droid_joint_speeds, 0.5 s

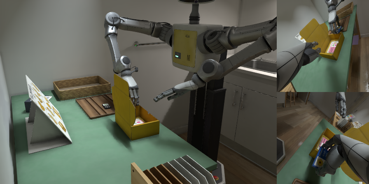R joints 99 43 -130 113 -16 -1 98, 484 -8 903, 3 -1 -100, 6 100 -1, 81, tips 11 4 134, 25 102 138, 6 100 136, -12 101 131. L joints 45 110 -83 144 42 -12 32, 422 346 977, 8 -6 -99, -70 70 -10, 40, tips 30 -104 101, 29 -155 105, 5 -166 110, -19 -156 105. Torso joints 754. Base. Camera 1070 1127 1396, -46 -83 -33, -88 48 0

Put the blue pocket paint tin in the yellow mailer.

[0.09, -0.53, 0.11, -0.38, 0.35, 0.06, 0.13, 0.36, -0.002, 0.001, -0.001, 0.000, 0.000, 0.000, 0.000, 0.000, 0.000, 0.000, 0.000, 0.000, 0.00, 0.00, 0.00, 0.00, -0.01, -0.01, 0.01, 0.62, 0.000, 0.000, 0.000, 0.000, 0.000, 0.000, 0.000, 0.000, 0.000, 0.000, 0.000, 0.000, 0.000, 0.000, 0.000, 0.000]
